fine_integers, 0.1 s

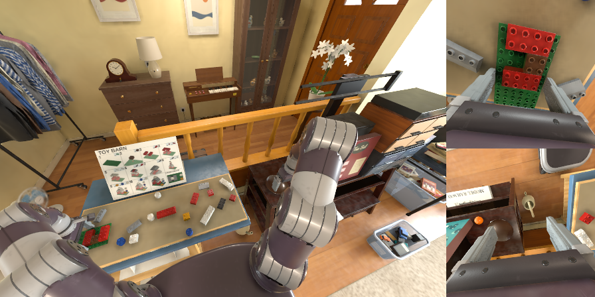R 323 -432 180, 0 0 -100, 0 100 0, 94. L 415 520 37, 0 -1 -100, -100 -3 0, 91. Base. Camera 21 -24 818, 69 -21 -69, -29 -96 0
32285,-43208,18016,4,-31395,-7,9400,41513,52006,3707,22475,-21837,168,9147,0,0,0

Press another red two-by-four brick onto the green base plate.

32268,-43204,18009,1,-31406,-12,9400,41531,51974,4402,22403,-21873,168,9400,-3,-7,-3
